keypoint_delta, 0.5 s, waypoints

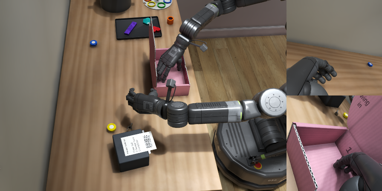R 130 1020 943, -2 100 -1, -75 -2 -66, 94, tips 15 -7 124, 21 98 126, 4 105 125, -12 101 121, -27 98 106. L 0 906 748, -6 50 86, 100 1 6, 60, tips 15 -9 124, 21 -85 125, 4 -84 125, -13 -85 122, -28 -87 109. Base. Camera 1836, 0 78 63, 100 0 0

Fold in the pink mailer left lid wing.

R500514501492498491518503514t500515502i500494501m500494501r500500500l500502499 L534506531497497503497499500t500500500i500500500m500500500r500500500l500500500 B500500500
